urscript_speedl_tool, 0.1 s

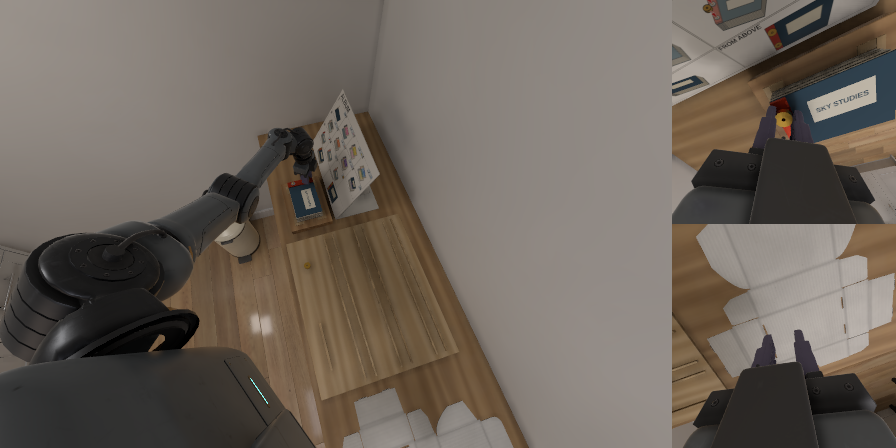R 229 783 -335, 16 98 -13, 16 -15 -98, 30. L -118 847 583, 0 100 0, -31 0 -95, 24. Base. Head 47 66. Camera 943, 0 91 41, 100 0 0

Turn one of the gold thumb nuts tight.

speedl(in_tool([0.000, 0.000, 0.000, 0.00, 0.00, 0.00]), a=5) # right
rq_move(175) # right
speedl(in_tool([0.000, 0.000, -0.004, 0.01, 0.00, 2.21]), a=5) # left
rq_move(223) # left
set_base([0.000, 0.000, 0.00])
set_head([0.00, 0.00])
